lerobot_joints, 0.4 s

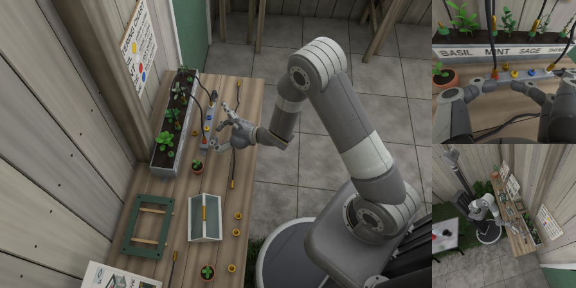R joints 7 45 -4 132 -12 -68 107, 644 9 77, 82 27 -51, 36 -93 8, 24, tips 0 -25 158, 30 121 160, 0 22 160, -30 124 158. Torso joints 796. Base. Camera 164 471 1150, 36 -35 -87, -73 -68 -3
{"j1.pos": 7.0, "j2.pos": 45.0, "j3.pos": -3.6, "j4.pos": 131.7, "j5.pos": -11.6, "j6.pos": -67.8, "j7.pos": 107.4, "grip.pos": 15, "thumb_x.pos": 0.0, "thumb_y.pos": -24.5, "thumb_z.pos": 157.9, "index_x.pos": 30.3, "index_y.pos": 121.3, "index_z.pos": 160.0, "middle_x.pos": 0.0, "middle_y.pos": 22.4, "middle_z.pos": 160.0, "ring_x.pos": -30.3, "ring_y.pos": 123.9, "ring_z.pos": 157.6, "t1.pos": 795.8, "forward.pos": 0.0, "left.pos": 0.0, "turn_left.pos": 0.0}

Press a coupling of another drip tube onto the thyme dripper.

{"j1.pos": 5.5, "j2.pos": 43.4, "j3.pos": -12.6, "j4.pos": 124.7, "j5.pos": -32.5, "j6.pos": -56.3, "j7.pos": 105.2, "grip.pos": 16, "thumb_x.pos": 0.0, "thumb_y.pos": -24.7, "thumb_z.pos": 158.1, "index_x.pos": 30.3, "index_y.pos": 125.1, "index_z.pos": 156.3, "middle_x.pos": 0.0, "middle_y.pos": 22.8, "middle_z.pos": 160.2, "ring_x.pos": -30.3, "ring_y.pos": 124.7, "ring_z.pos": 156.7, "t1.pos": 796.9, "forward.pos": -0.3, "left.pos": 0.0, "turn_left.pos": 0.0}
